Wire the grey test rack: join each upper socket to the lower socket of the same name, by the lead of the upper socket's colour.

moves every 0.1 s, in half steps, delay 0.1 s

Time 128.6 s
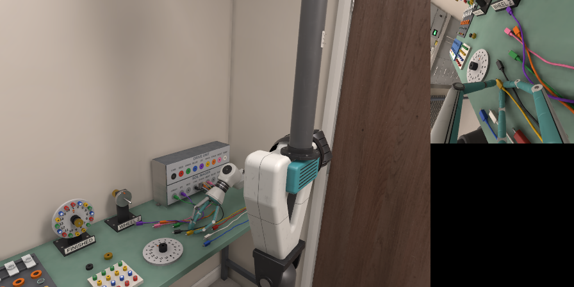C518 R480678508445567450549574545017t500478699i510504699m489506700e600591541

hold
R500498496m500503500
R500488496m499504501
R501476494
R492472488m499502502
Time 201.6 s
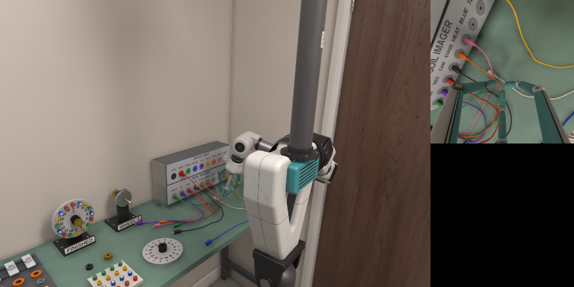C518 R514667570476594523569533436019t500478699i511506700m489507699e615615525

hold
hold
hold
hold
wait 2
Re508482506
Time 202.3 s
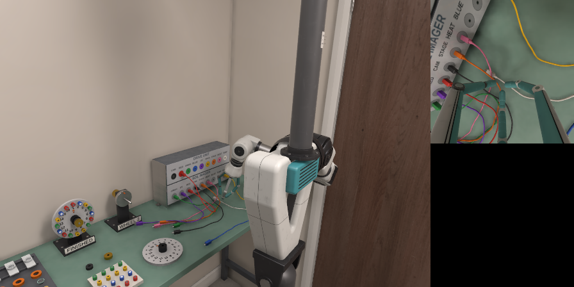C518 R514670570475594524568534435019t500478699i511506700m489507699e615617524

R499496497e515452520
Re519426531
Re520412533
Re516410532
Re513414528
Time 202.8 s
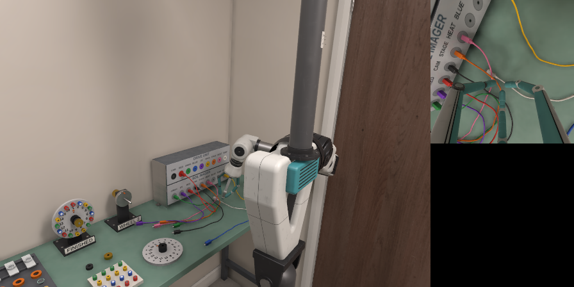C518 R514670570475594524568534435019t500478699i511506700m489507699e617608528

Re508420526
Re506432520
Re503438517
Re502446514
Re501452512
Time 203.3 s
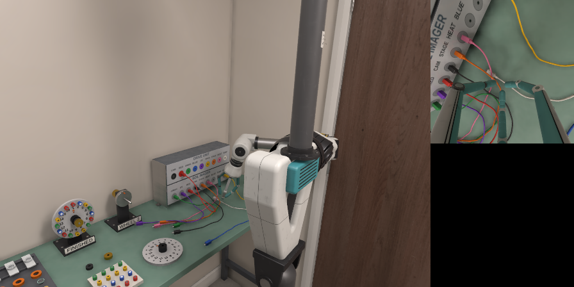C518 R514670570475594524568534435019t500478699i511506700m489507699e618594533

Re499456511
hold
hold
hold
R502498496
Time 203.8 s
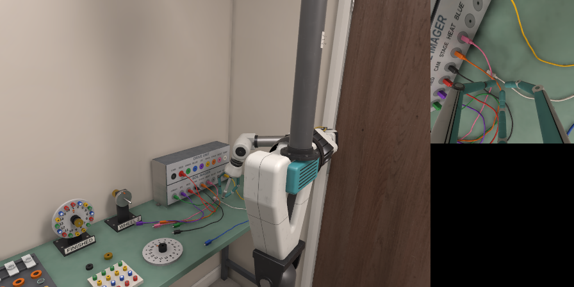C518 R514670570475594524568534435019t500478699i511506700m489507699e618586535

hold
hold
Ri495497500m506497500
hold
hold
hold
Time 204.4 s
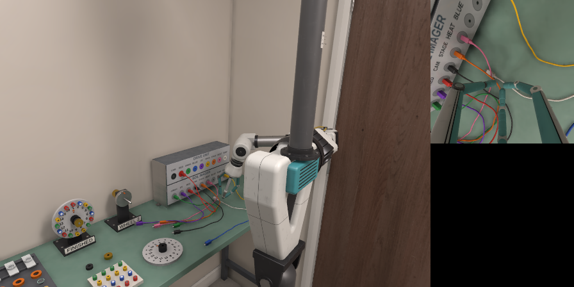C518 R514670570475594524568534435011t500478699i506504700m494504699e618586535

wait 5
R499510497
R499522497
R499532497
R501534498
R502532496
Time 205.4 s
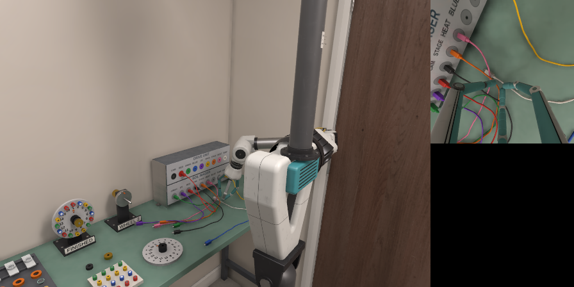C518 R514674570475594524568534435011t500478699i506504700m494504699e617587535

R502528496
R500522496
R499516497
hold
Ri499500500
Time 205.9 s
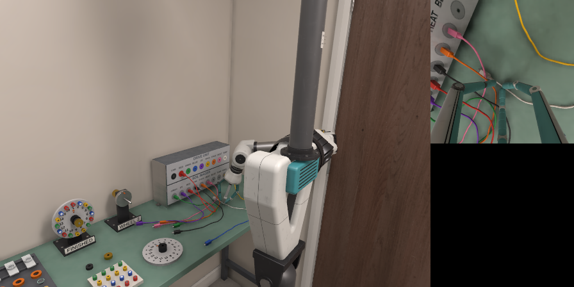C518 R514679570475594524568534435011t500478699i506503699m494503699e617589535

Rm500500501
Ri498501500
Ri498502501
Ri498503501m500501502
R502502496i499504501
R508504488m499502502
R515504481
R525504470i501501499m499502499
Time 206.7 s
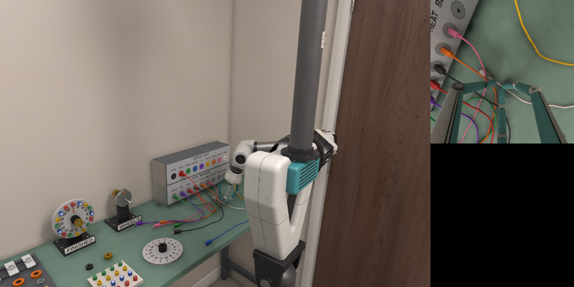C518 R514679570475594524568535435009t500478699i505503700m495502700e617589535

R531504461i501502499m498505498
R535502457i502503500m498508498
R535500457i502505501m498509499
R536500455i502506503m499509502
R535500457i502507504m499506504
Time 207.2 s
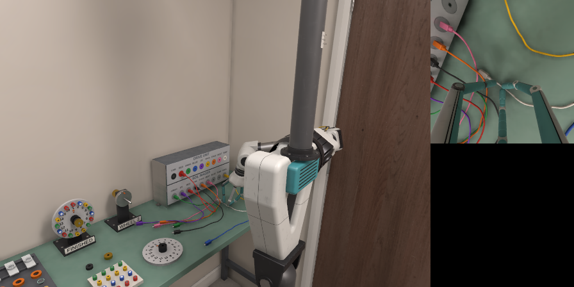C518 R520679563475594524568535435012t500478699i506503698m494506697e623583533

R532502460
R529504465
Ri499500499m499494501
Ri499500498m498491501
R505504489i499501498m498490501
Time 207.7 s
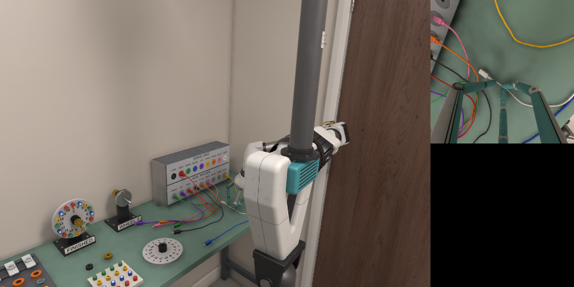C518 R525679557475594524568535435011t500478699i506503700m495505699e626578532

Ri499504499m497494502
Ri500506500m498502501
Ri501507502m499511500
hold
R502498496
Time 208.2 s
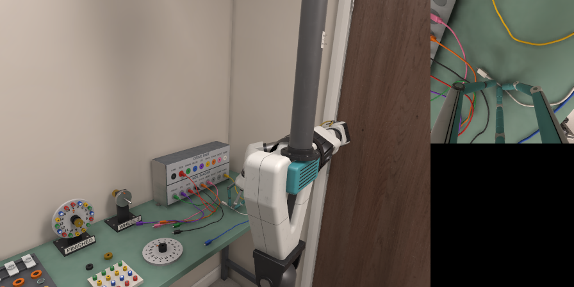C518 R525679556475594524568535435010t500478699i504504697m494497700e626578531

R502490496i502498503m501505501
R502478496i504496504m502505501
R501462498i505495504m504504501
R501450498i501498500m502500500
R499452497i498501498m500497499
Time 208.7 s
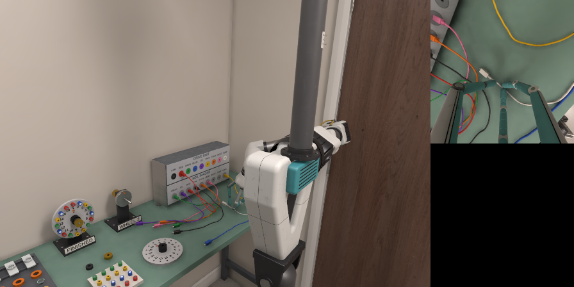C518 R526677556475594524568534435013t500478699i508501702m495507700e626576531

R499462497i497502497m498496499
R499476497
Ri499501499
Ri499501500
hold
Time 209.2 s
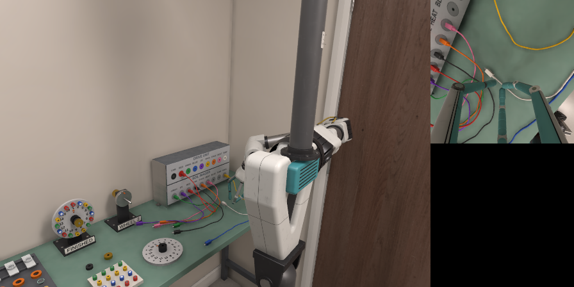C518 R526670556475594524568534435011t500478699i506502699m494503699e627573531

hold
R498496495
R498494495
hold
hold
hold
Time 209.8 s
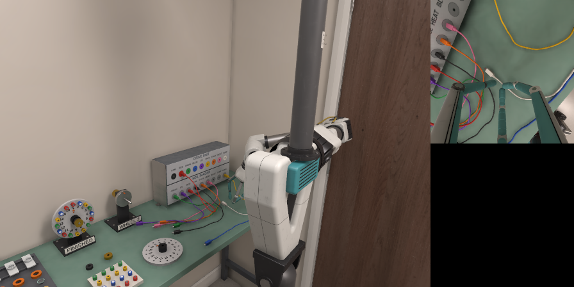C518 R525669556475594524568534435011t500478699i506503700m494503699e627573531

Ri505504500m495503500
hold
Ri505503500
R499496497
hold
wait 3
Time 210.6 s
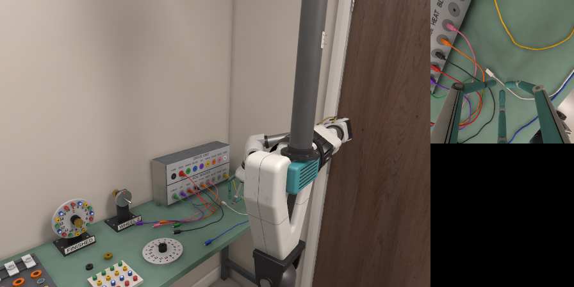C518 R525669556475594524568534435019t500478699i511507700m489506700e627573531

hold
R495486497501502503500
R490476502505504504500
R485464504512508512500
R482462505520514518500
R480482504530520527500
R479508503535522529500
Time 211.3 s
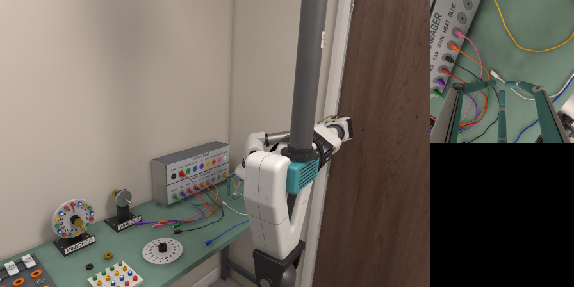C518 R523665558472591530564541435019t500478699i511507700m489506700e628571530

R483530499535522529500
R486540496530518525500
R492538494522514519500
R496532494
R497520497
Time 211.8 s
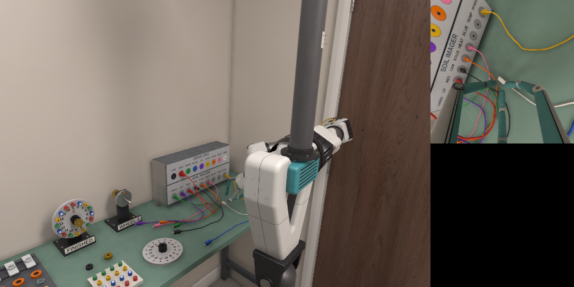C518 R520669560462577552546564438019t500478699i511507700m489506699e627575531

hold
hold
R501500498502500501500
hold
hold
